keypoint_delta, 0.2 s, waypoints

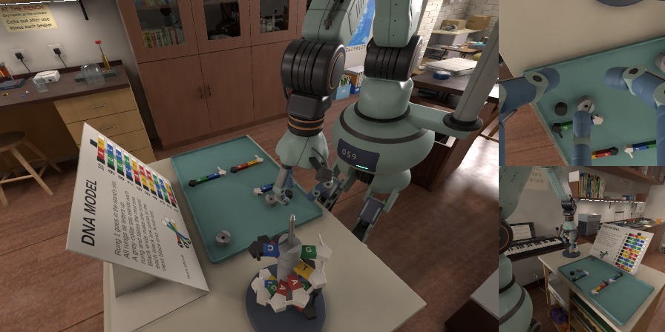R 82 351 373, -3 100 -1, -95 -3 31, 45, tips 0 -30 146, 27 16 146, -26 15 146. Base. Camera 520, -3 60 80, 100 5 0

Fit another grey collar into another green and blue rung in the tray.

R470568587498499486513501517t500500500i500500500m499500501 B500500500
